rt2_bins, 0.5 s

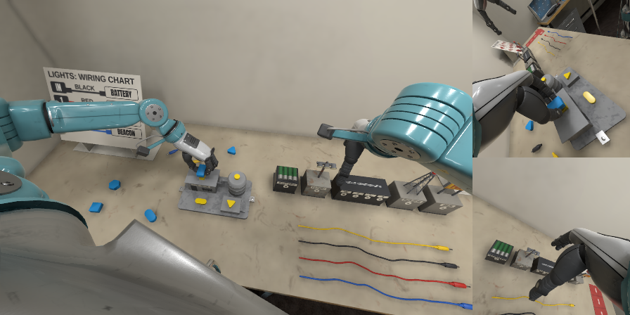R 463 -47 263, 0 0 -100, 100 0 0, 96, tips 15 -12 123, 21 106 124, 4 106 125. L 372 302 100, 0 0 -100, -31 95 0, 19, tips 15 -30 124, 21 -63 125, 4 -64 125. Base. Head 29 52. Camera 111 36 610, 55 30 -78, 48 -88 0

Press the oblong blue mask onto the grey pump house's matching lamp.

0 128 128 128 128 128 128 0 128 128 128 128 128 128 128 128 128 128 128 124 128 128 128 245 128 128 128 128 128 128 128 128 128 128 128 128 128 128
